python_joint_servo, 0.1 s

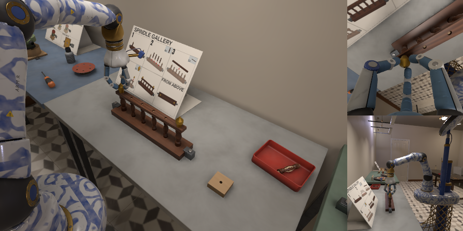R joints -58 41 -38 76 25 72 166, 506 308 152, 0 -1 -100, -84 -54 0, 25, tips 0 -21 145, 21 6 146, -11 15 146. Torso joints 479. Base. Camera 128 -357 616, 55 54 -64, 72 -70 3
arm.servo_j([-1.006, 0.719, -0.666, 1.318, 0.437, 1.252, 2.893])
arm.gripper.move(0.025)
arm.move_thumb(0.000, -0.021, 0.145)
arm.move_index(0.021, 0.006, 0.146)
arm.move_middle(-0.011, 0.015, 0.146)
torso.move(0.479)
base.move(0.000, 0.000, 0.000)

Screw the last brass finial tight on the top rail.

arm.servo_j([-1.039, 0.621, -0.672, 1.389, 0.402, 1.189, 2.812])
arm.gripper.move(0.050)
arm.move_thumb(0.000, -0.036, 0.146)
arm.move_index(0.031, 0.016, 0.146)
arm.move_middle(-0.030, 0.020, 0.145)
